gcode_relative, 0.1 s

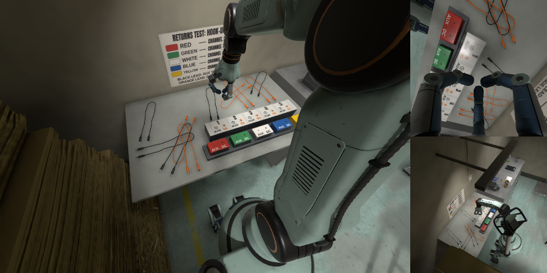R 455 -22 1104, 2 9 -100, 100 -1 1, 13, tips 0 -18 130, 11 6 129, -11 6 129. Base. Camera 39 189 1503, 51 -17 -85, -31 -95 0

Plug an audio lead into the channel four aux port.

G91 G1 X3.9 Y-2.3 Z-4.5 A0.4 B0.5 C-3.8 S23.7
